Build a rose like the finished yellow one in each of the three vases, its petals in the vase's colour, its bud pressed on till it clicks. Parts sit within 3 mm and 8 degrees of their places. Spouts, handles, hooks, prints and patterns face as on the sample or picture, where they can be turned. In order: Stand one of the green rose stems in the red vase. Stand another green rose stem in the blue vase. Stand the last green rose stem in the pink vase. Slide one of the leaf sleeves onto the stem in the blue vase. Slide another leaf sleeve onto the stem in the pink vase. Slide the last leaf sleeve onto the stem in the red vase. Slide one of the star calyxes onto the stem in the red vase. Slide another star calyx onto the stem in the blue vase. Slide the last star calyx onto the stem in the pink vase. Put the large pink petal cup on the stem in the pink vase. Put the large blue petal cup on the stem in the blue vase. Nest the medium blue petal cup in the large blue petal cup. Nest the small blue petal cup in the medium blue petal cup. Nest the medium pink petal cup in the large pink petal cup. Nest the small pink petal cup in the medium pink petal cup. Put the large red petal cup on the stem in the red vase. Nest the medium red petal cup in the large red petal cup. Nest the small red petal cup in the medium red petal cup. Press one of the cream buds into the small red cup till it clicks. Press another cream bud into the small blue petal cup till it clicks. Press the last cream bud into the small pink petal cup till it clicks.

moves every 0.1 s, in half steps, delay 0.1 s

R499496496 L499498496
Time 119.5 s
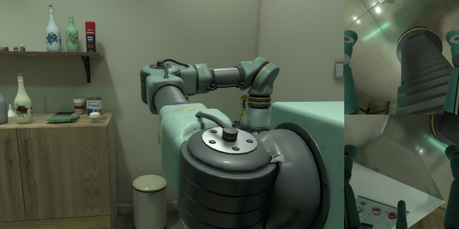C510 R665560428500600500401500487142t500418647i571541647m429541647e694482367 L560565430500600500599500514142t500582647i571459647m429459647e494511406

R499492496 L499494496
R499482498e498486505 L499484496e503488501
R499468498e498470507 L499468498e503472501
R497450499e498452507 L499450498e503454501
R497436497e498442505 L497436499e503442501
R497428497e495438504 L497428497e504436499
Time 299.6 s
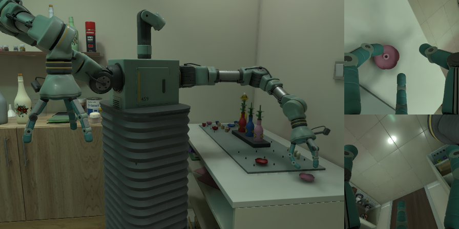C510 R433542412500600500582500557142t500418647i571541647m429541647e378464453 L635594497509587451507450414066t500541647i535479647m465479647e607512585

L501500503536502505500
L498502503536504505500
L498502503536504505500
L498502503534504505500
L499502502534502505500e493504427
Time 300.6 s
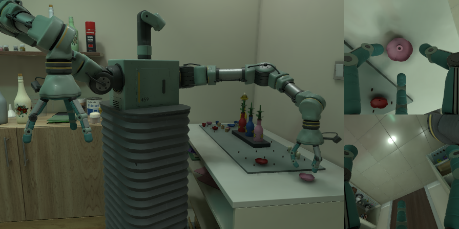C510 R432542412500600500582500557142t500418647i571541647m429541647e378465454 L636597498501600495506495400066t500541647i535479647m465479647e605509559

hold
hold
hold
hold
L499510502
L499524502
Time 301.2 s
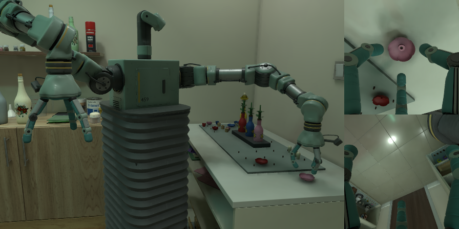C510 R432542412500600500582500557142t500418647i571541647m429541647e378465454 L636598499500600500505500400066t500541647i535479647m465479647e605509556

L499534502
L499538502
L499534502
L499528502
L496516502
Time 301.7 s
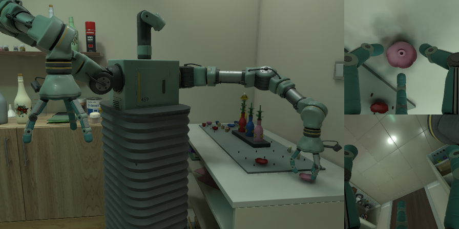C510 R432542412500600500582500557142t500418647i571541647m429541647e378465454 L636604499500600500505500400066t500541647i535479647m465479647e605513554

hold
hold
L499498502
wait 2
Lt500494500i496503500m504503500
hold
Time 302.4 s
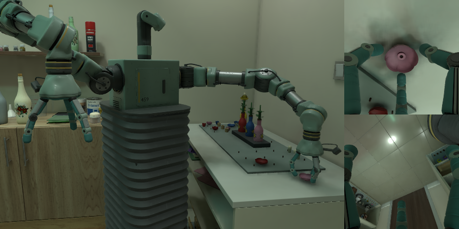C510 R432542412500600500582500557142t500418647i571541647m429541647e378465454 L636606499500600500505500400066t500541647i535479647m465479647e604515554

Lt500494500i495503500m505503500
Lt500495500i495503500m505503500
Lt500498499i498501499m502501499
Lt500498499i498501499m502501499
Lt500498499i498501499
